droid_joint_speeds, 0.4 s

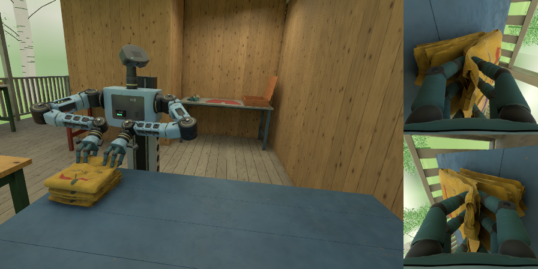R joints 77 38 -101 135 14 -91 -79, 456 -69 95, 81 5 -58, -58 2 -82, 2, tips 18 -6 131, 19 12 133, -19 11 133, -19 -8 131. L joints 71 40 -96 134 13 -88 -86, 461 63 96, 80 -10 -59, 59 -2 81, 0, tips 18 6 131, 19 -11 132, -19 -12 133, -19 8 132. Torso joints 617. Base. Camera 1304 555 533, -95 -9 -29, -11 99 6

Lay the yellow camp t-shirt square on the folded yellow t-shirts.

[-0.04, -0.03, -0.06, -0.03, -0.10, -0.01, 0.04, 1.00, 0.000, 0.000, 0.000, 0.000, 0.000, 0.000, 0.000, 0.000, 0.000, 0.000, 0.000, 0.000, -0.04, -0.01, -0.06, -0.01, -0.10, 0.01, 0.03, 1.00, 0.000, 0.000, 0.000, 0.000, 0.000, 0.000, 0.000, 0.000, 0.000, 0.000, 0.000, 0.000, 0.000, 0.000, 0.000, 0.000]
